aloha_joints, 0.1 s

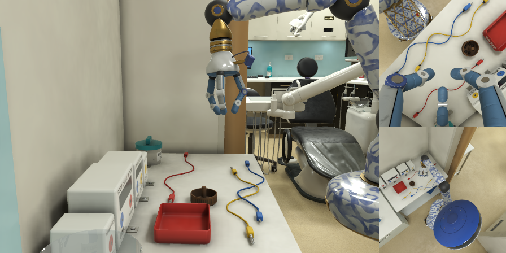R joints -8 21 -4 81 11 84 -24, 509 87 1111, -11 16 -98, 89 46 -2, 31, tips 0 -24 146, 20 12 146, -21 12 146. Torso joints 526. Base. Camera 384 1070 1269, 21 -96 -20, -98 -22 0
[-0.148, 0.365, -0.068, 1.410, 0.196, 1.467, -0.420, 0.22, 0.000, -0.024, 0.146, 0.020, 0.012, 0.146, -0.021, 0.012, 0.146, 0.526, 0.000, 0.000, 0.000]

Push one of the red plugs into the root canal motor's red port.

[-0.023, 0.562, 0.201, 1.294, 0.108, 1.448, -0.447, 0.22, 0.000, -0.024, 0.146, 0.021, 0.012, 0.147, -0.021, 0.012, 0.147, 0.527, 0.000, 0.000, 0.000]
